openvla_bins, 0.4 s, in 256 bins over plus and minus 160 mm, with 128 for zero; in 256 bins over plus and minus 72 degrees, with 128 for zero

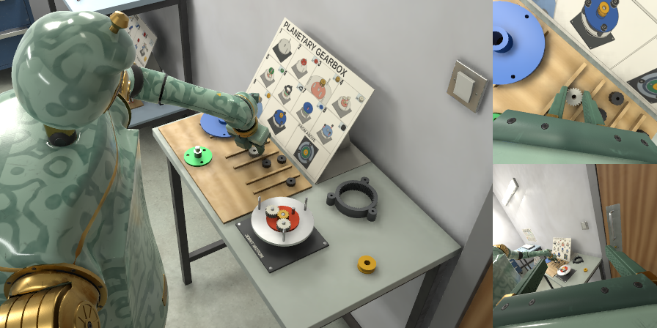R 138 216 571, 32 -60 74, 94 27 -20, 110. L 25 -47 1559, 20 42 88, 85 38 -38, 29. Base. Camera 1867, 0 -73 -69

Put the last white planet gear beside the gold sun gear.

128 128 128 128 128 128 255 136 121 88 128 135 134 40 128 128 128
